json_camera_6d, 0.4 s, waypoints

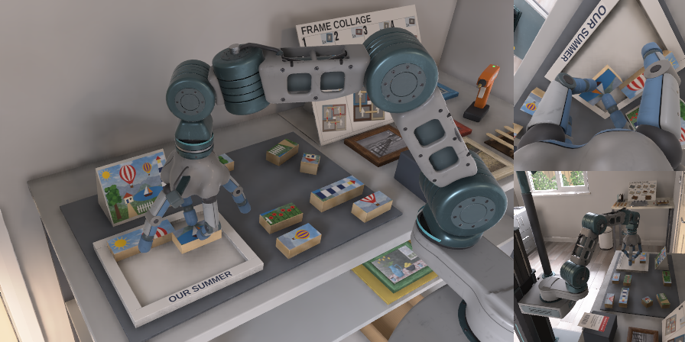R -105 94 848, -5 81 59, -55 -51 66, 20, tips 0 -20 156, 97 0 156, 0 19 156, -98 0 156. Camera 655, 5 -81 -58
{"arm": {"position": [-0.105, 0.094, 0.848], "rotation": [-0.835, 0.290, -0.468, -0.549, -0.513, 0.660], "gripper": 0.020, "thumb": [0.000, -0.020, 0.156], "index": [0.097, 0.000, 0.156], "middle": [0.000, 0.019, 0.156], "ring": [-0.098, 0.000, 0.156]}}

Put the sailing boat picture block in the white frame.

{"arm": {"position": [-0.113, 0.109, 0.832], "rotation": [-0.834, 0.286, -0.472, -0.549, -0.511, 0.661], "gripper": 0.005, "thumb": [0.000, -0.010, 0.151], "index": [0.098, 0.000, 0.156], "middle": [0.000, 0.003, 0.148], "ring": [-0.098, 0.000, 0.156]}}
